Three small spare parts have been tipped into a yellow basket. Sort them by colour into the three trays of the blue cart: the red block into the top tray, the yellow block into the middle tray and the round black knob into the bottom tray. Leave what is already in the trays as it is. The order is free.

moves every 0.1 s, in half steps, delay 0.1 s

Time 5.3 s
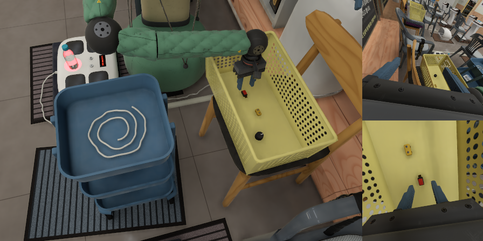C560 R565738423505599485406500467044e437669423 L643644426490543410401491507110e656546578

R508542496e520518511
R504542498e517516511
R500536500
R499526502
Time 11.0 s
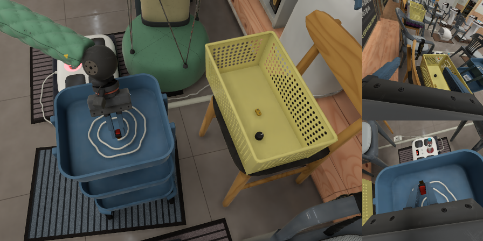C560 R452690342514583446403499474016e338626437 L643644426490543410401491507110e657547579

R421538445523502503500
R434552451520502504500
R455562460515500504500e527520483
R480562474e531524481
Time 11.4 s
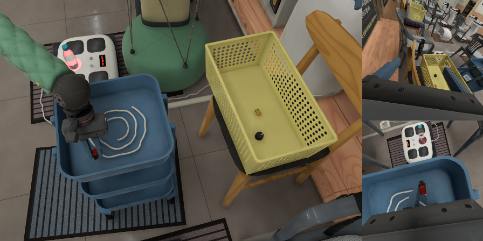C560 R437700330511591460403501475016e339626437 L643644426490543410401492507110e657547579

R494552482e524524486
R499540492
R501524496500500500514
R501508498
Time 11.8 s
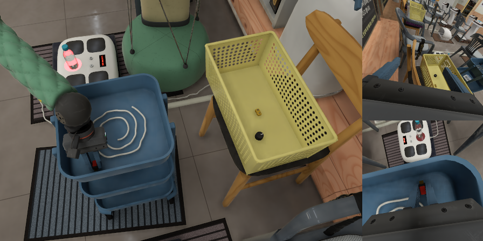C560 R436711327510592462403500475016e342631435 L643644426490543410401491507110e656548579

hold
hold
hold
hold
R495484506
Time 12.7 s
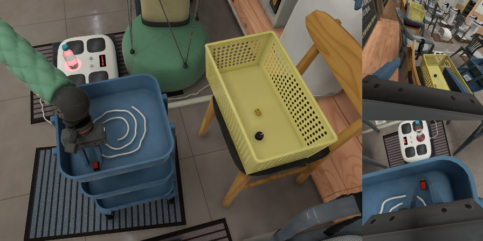C560 R436704329510592461403500476030e341629436 L643644426490543410401491507110e656548580

R543448533494500498504e505478494
R565458538493502496500
R574466540491504495500
R578468541491504495500
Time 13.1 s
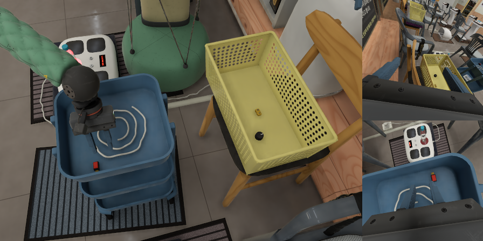C560 R446694336511590457403501476034e340624436 L643644426490543410401491507110e657548579

R579470542494504495505e536498475
R584470543495506493500e541496472
R584470543497506495500
R585472544499506494500
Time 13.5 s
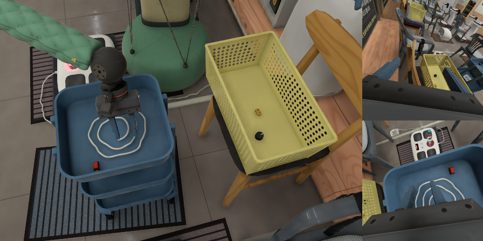C560 R463688344513587452402503480039e345624432 L643644426490543410401491507110e657547579

R591472546499508494503e560500464
R593476548501508496500
R593478548503508497500
R596484550504506495500e580506462
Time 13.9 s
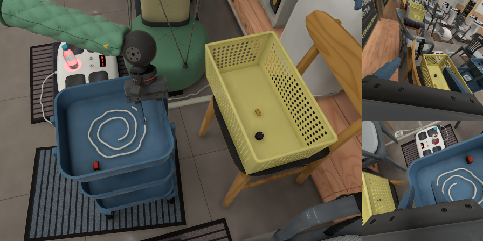C560 R485682355512587452401507486042e359624424 L643644426490543410401491507110e656547579

R594488549503504497500e578504465
R597494549504504498500e589506464
R600498551e592512467
R599502550503500500500e595508469
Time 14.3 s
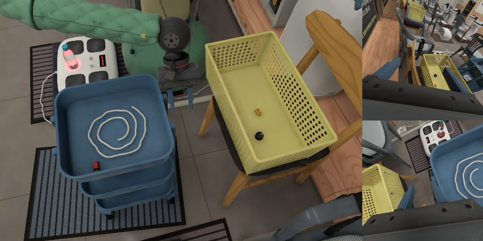C560 R503681364512588454401508489042e371624418 L643644426490543410401491507110e656547579

R597506552502496501500
R599512553500494503500
R597516552499492502500e599516480
R597522552499490502500e601518484
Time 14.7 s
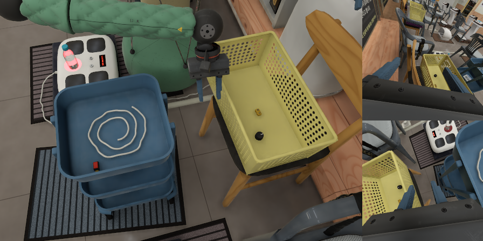C560 R524684374512588455401507487042e389626413 L643644426490543410401491507110e656547579

R596526550497488503500e600522489
R592536549496488505500e599526493
R589548550496488505500e598532498
R583558547497488503500e590532501
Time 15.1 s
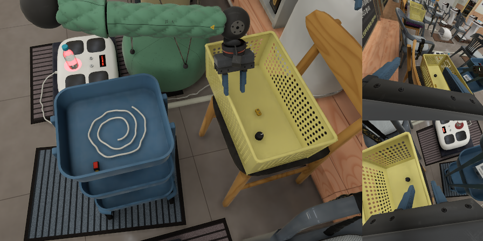C560 R547692385513588454403503478042e413631410 L643644426490543410401491507110e656546579

R577564545497488503500
R569572542499488502500
R564580542500490503500e577550514
R556590539503494503500e576556518
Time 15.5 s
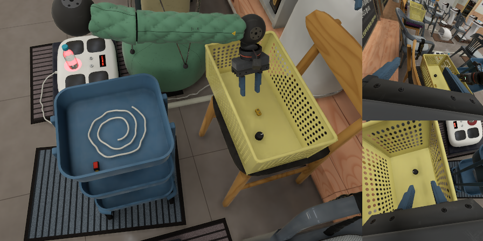C560 R560706393515588455405501470042e425636411 L643644426490543410401491507110e656546579

R552590535505496504500e570558522
R544590531506498502500e563560524
R538580526506498502500e556552523
R529568521504498501500e545544521
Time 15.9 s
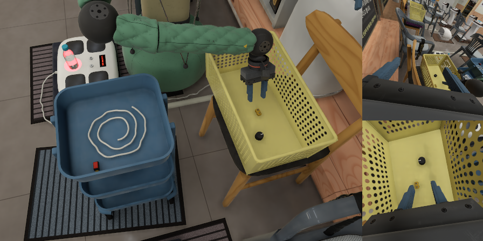C560 R571725400514590458405500468042e439647415 L643644426490543410401491507110e656546579

R523554519504500501500
R514538514
R508524509503500500500
R503510505
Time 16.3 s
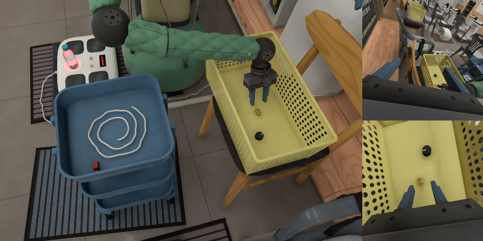C560 R576736403513591461405500468042e446655418 L643644426490543410401491507110e656546579

hold
hold
hold
R503504500
R507516498
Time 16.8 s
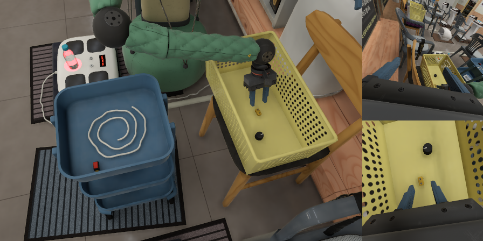C560 R576737403513591462405500468042e446656419 L643644426490543410401491507110e656546579

R508532496500498500500
R511540493e527522514
R508542491e527522514
R506536489e523520513
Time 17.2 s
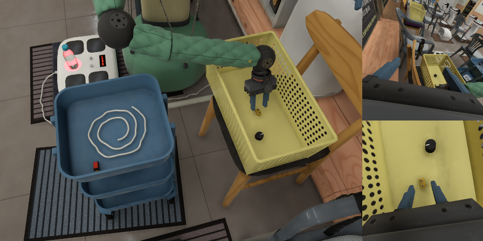C560 R579745402513591462406500467042e449659421 L643644426490543410401491507110e656546578

R502528491
R502514494
R500506500
R499500502
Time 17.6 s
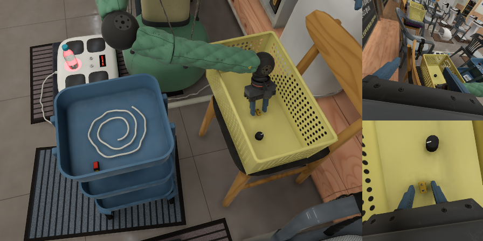C560 R579750400513591462406500467042e451662422 L643644426490543410401491507110e656546579

hold
hold
R499498502500500500468
hold
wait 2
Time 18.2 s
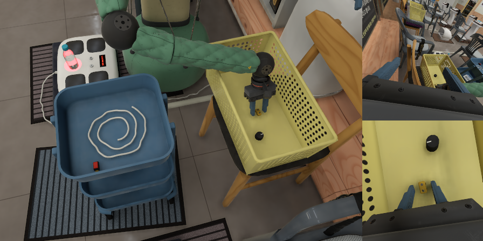C560 R579750400513591462406500467040e451662422 L643644426490543410401491507110e656546579

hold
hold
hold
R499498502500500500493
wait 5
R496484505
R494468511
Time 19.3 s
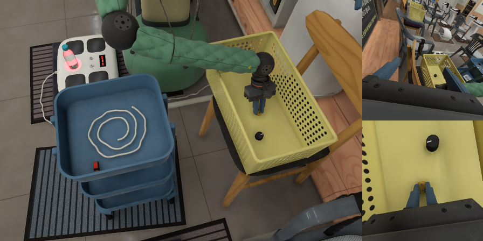C560 R579750400513591462406500467015e451662422 L643644426490543410401491507110e656546578

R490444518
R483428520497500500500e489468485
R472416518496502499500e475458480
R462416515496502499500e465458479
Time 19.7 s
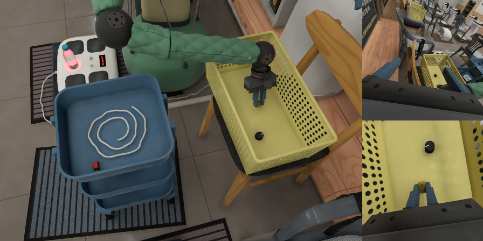C560 R577738404514591460406500467017e448658420 L643644426490543410401491507110e656546579

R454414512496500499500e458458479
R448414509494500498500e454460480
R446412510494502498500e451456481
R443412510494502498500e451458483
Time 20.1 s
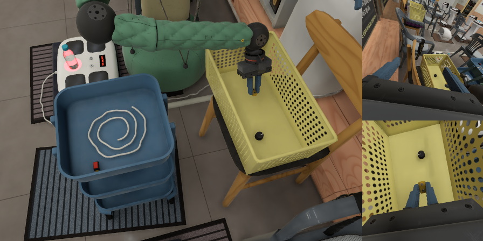C560 R566719406515589456405500468017e434645414 L643644426490543410401491507110e656546579

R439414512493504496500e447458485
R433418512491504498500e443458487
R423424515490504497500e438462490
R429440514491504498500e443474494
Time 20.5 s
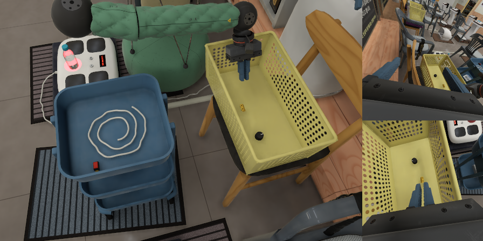C560 R554703409516586452405500469007e425638411 L643644426490543410401491507110e656546579

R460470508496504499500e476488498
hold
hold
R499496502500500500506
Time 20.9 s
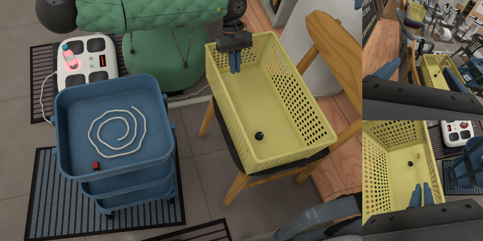C560 R547698410516584449404500471007e416634411 L643644426490543410401491507110e656546579

hold
hold
R506502489
R515506476503502500512
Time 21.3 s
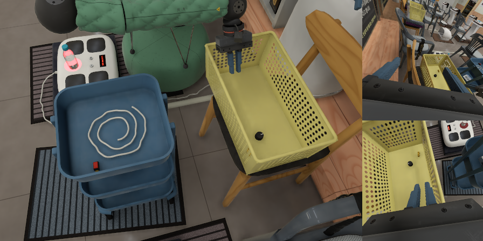C560 R547698410516584449404500471013e416634411 L643644426490543410401492507110e656546578

R526512459506504502500
R534516445507506504515e543508501
R546518432509506502500e554512503
R550520420509506502514e560516505
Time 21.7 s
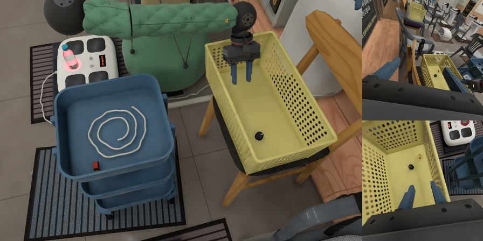C560 R553701400512587452403500475040e421635411 L643644426490543410401491507110e656546579

R554526415509508502500e566518508
R551530415510508500510e572520510
R545540420512508502500e571530514
R537550424512508502505e571536517
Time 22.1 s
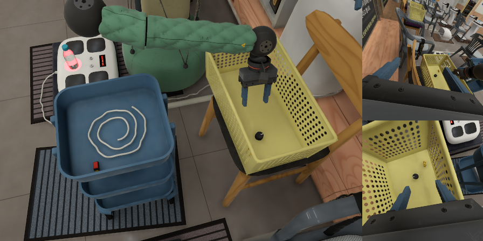C560 R564708382508591459402500480064e433638412 L643644426490543410401491507110e656546579

R528560435510510500500e567538519
R521570440510510500500
R511572452509510502500
R506570461507508501500
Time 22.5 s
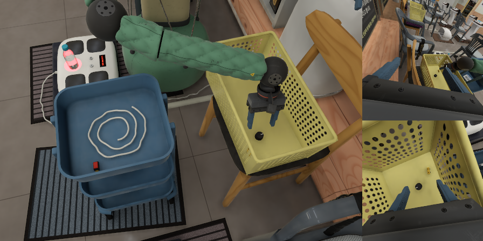C560 R570722368504594466401500487069e445645415 L643644426490543410401491507110e656546579

R501560470506508499500
R498548477503506500500
R499532486503504500500e531518515
R499522492
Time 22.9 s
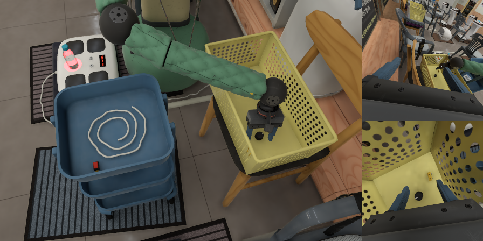C560 R571735362502596470400500492069e453653419 L643644426490543410401492507110e656546579

R498508496
hold
hold
R498508496
R499520489500498500500
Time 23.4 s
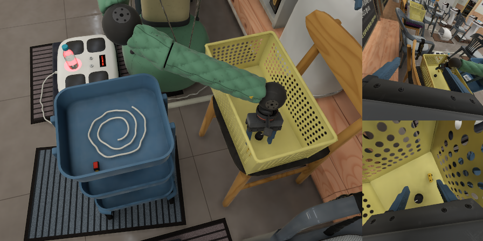C560 R571737361502596471400500493069e454654420 L643644426490543410401491507110e656546579

R497534485
R497538485500496500500
R498542490
R498538496
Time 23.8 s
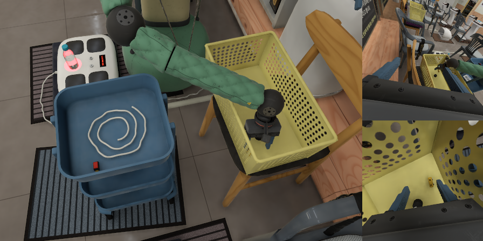C560 R570743358502596471400500491069e456657422 L643644426490543410401491507110e656546579

R496528499
R497520500
Re521506509
R499500502
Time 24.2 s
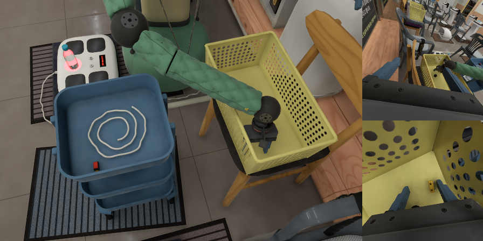C560 R570750357503596471400500490069e458661424 L643644426490543410401491507110e656546579

hold
hold
R499498502500500500496
hold
hold
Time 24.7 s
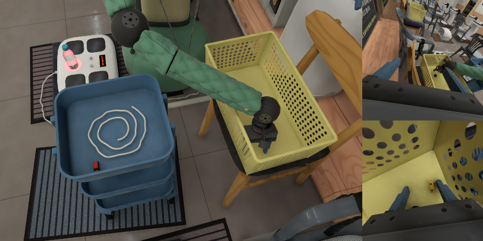C560 R570751357503596471400500490069e458661424 L643644426490543410401491507110e656546579

R499498502500500500496
hold
R499498502500500500496
hold
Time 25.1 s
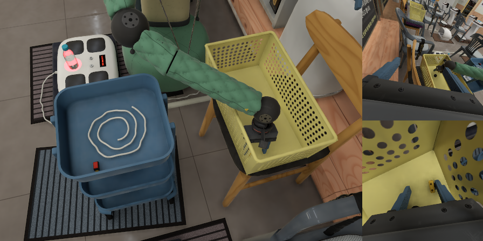C560 R570751357503596471400500490058e458661424 L643644426490543410401491507110e656546579

R497498500500500500496
hold
R496498502498500499496
hold
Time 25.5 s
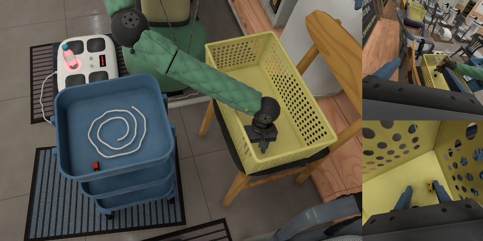C560 R570751357503596471400500490050e458661424 L643644426490543410401491507110e656546579

R499498502500500500496
hold
R499498502500500500496
R499498502
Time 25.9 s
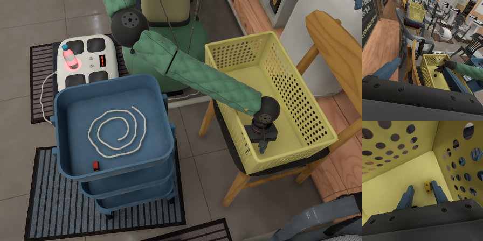C560 R570751357503596471400500490042e458661424 L643644426490543410401491507110e656546579

R499498502500500500496
hold
R499498502500500500496
hold
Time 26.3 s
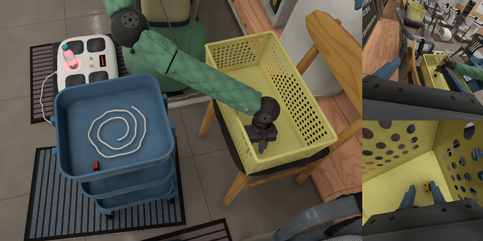C560 R570751357503596471400500490034e458661424 L643644426490543410401491507110e656546579

R499498502500500500496
hold
R499498502498500499496
hold
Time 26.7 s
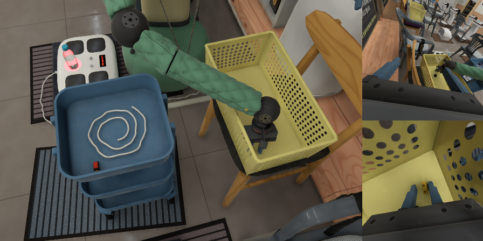C560 R570751357503596471400500490026e458661424 L643644426490543410401491507110e656546579

R497498500500500500496
hold
R499498502500500500496
hold
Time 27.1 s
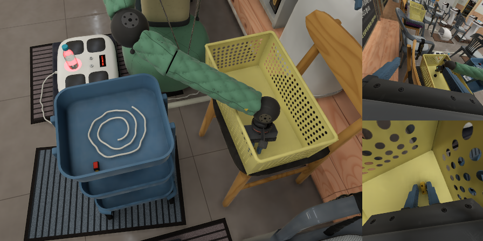C560 R570751357503596471400500490018e458661424 L643644426490543410401491507110e656546579

R499498502500500500496
hold
R499498502500500500496
hold
R499498502500500500496
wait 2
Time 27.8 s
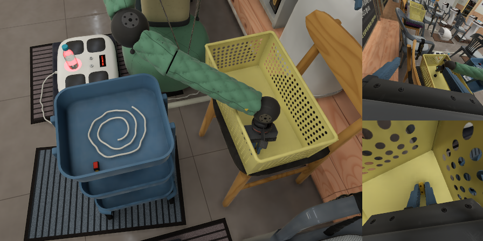C560 R570751357503596471400500490013e458661424 L643644426490543410401491507110e656546579

R498484506498500499500
R497466510
R494440513
R493420518497500500500e484464482
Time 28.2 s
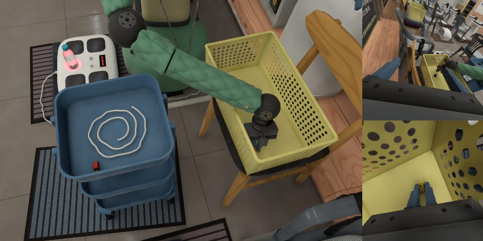C560 R570747358503596471400500490013e456660423 L643644426490543410401491507110e656546579

R493408518496500499500e478454479
R489406517493500499500e478456479
R484400516490500500500e472456480
R480398518488500498500e470454480
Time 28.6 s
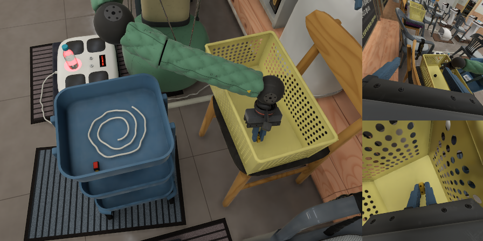C560 R568728362504594466400500490013e449650418 L643644426490543410401491507110e656546579

R477396522488502498500e466454482
R470398527486504499500e463450482
R460406537486504499500e454452483
R446414544484502497500
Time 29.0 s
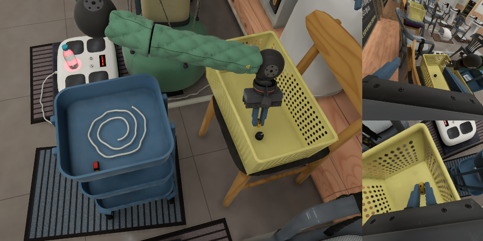C560 R563708366504590457400501492013e439639413 L643644426490543410401491507110e656546579

R431430552484502497500
R422448560484504497500
R415472565486504499500e430490497
R412490570486502499500e428492500
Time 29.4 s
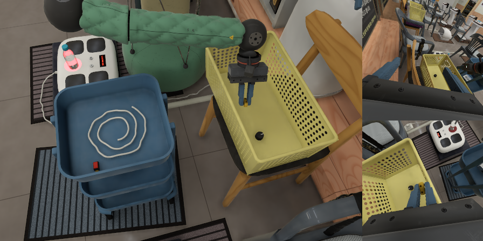C560 R549695378505585447400502493013e422632410 L643644426490543410401492507110e656546579

R409502570487500500500e425500503
R409512570490500500500e427512507
R409518567490498500500e427514510
R407522569490496500500e427514513
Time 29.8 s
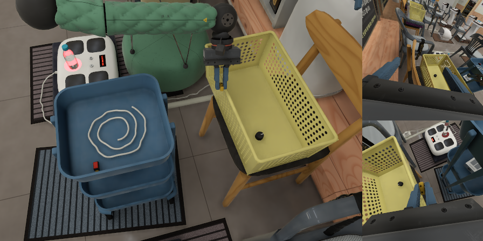C560 R530695392506579439400503493013e405631411 L643644426490543410401491507110e656546579

R406522567490494500500e423510515
R407522563492494501500e424512517
R402522559492492501500e417512522
R402524554494492501500e413510527
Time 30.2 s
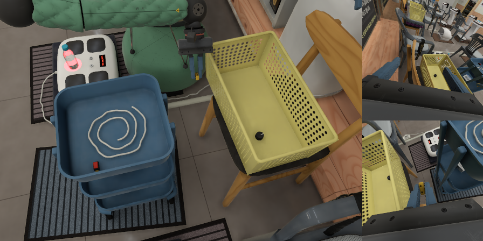C560 R511700406509575434401502488013e388633414 L643644426490543410401491507110e656547579

R396528544494490501500e405506533
R397532534496490502500e399504538
R394536525497490500500e394504547
R392536515497492500500e392498553
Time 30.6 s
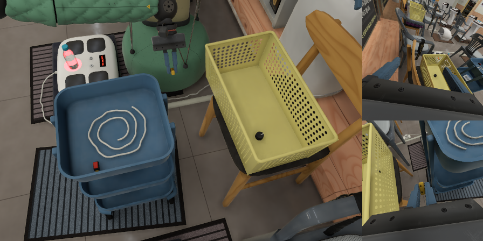C560 R489707414514572432402501481013e367634421 L643644426490543410401491507110e656547579

R392538505499492502500e394498560
R394540496e398498564
R399542487500496500500e405494565
R407538483500496500500e418492562
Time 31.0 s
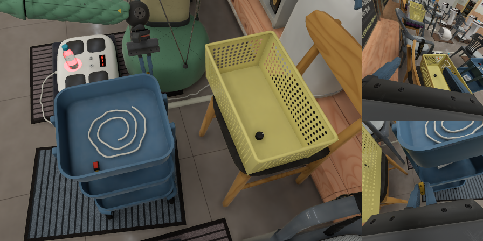C560 R467715415517572432403500476013e344633434 L643644426490543410401491507110e656547579

R423532483e441494550
R439526483e455496538
R459518487e475498524
R471510491
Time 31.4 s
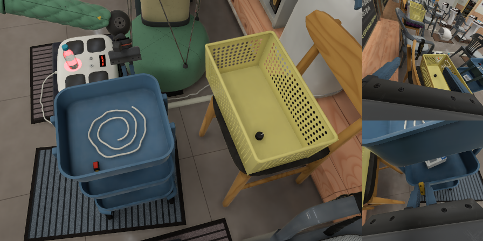C560 R453722411518572433403500475013e329632446 L643644426490543410401491507110e657547579

R487504497
hold
R499498502
hold
R500498500
R504506493498498499500
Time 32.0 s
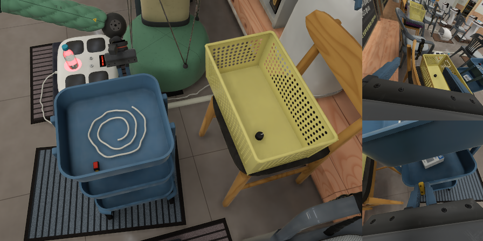C560 R450723411518572433403500475013e326632449 L643644426490543410401491507110e657547579

R508516481500494497500
R513532469499490494500
R517546460499488492500e515516489
R518554456499488492500e523522485
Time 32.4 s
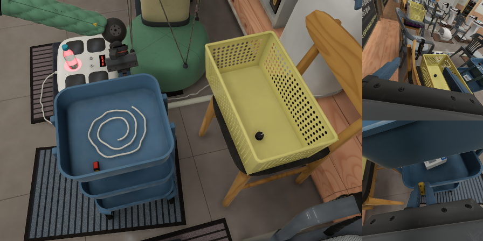C560 R452727407522571433404502471013e327633448 L643644426490543410401491507110e657547579

R521554452499490492500e525524482
R522554454499492494500
R522552454500494497500
R524552452
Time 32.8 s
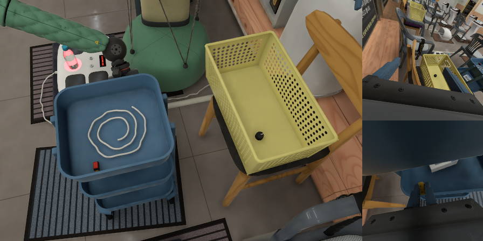C560 R456739397530570435407507464013e331638445 L643644426490543410401491507110e657548579

R522550451e544528472
R522548451e548524470
R522544451e546524473
R522540451e546526476
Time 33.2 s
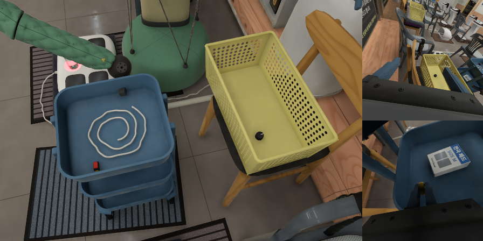C560 R461750386531570435407507463013e339644440 L643644426490543410401491507110e657547579

R522540454e546526476
R519536458e543524479
R517534467e538522482
R512524476
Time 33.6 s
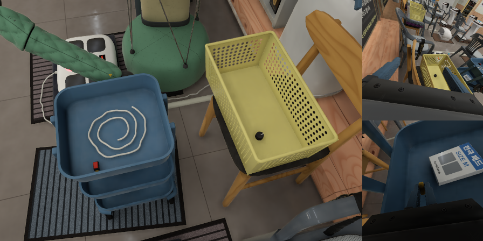C560 R466759376531570435407507463013e348649436 L643644426490543410401491507110e656547579

R507516485500500500513
hold
R501500498
hold
